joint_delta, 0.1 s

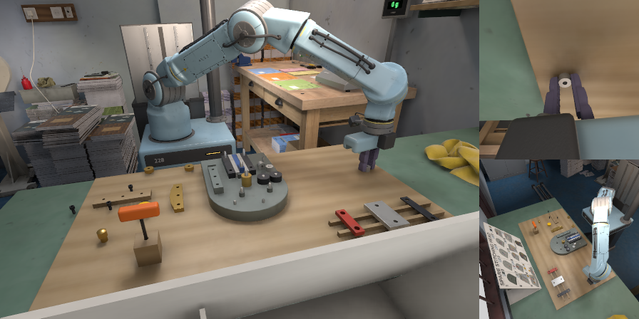R joints -38 60 21 63 -40 71 29, 511 487 28, 0 0 -100, 17 -99 0, 17. Torso joints 507. Camera 1021 46 349, -88 19 -44, 23 97 -4

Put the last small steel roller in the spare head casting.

R504487501515502498501483
